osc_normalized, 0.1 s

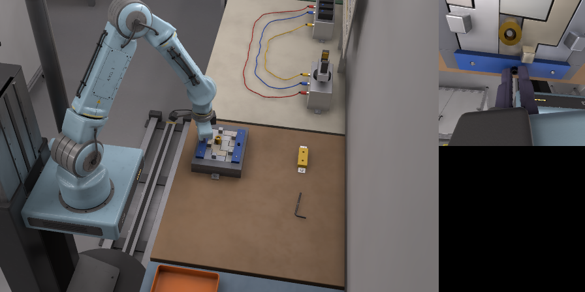R 372 256 915, 0 0 -100, 34 -94 0, 9. Base. Camera 612 -1035 2163, -10 71 -70, 99 16 2

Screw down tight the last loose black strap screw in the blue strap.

[0.007, 0.002, -0.003, 0.000, 0.000, -0.319, 1.00, 0.000, 0.000, 0.000]
